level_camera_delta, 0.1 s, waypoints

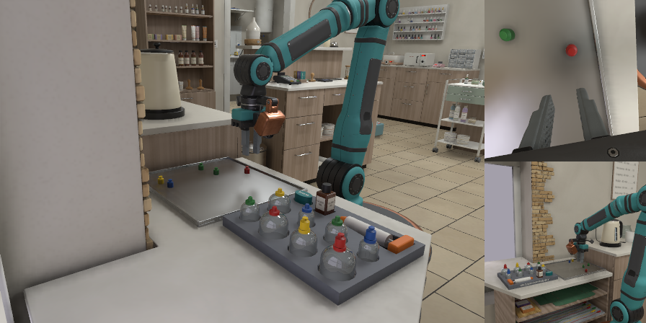R 31 284 1017, 0 100 -1, 81 1 59, 28. Camera 1096, 1 30 95, 100 -2 0

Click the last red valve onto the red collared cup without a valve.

R490538546501501500500
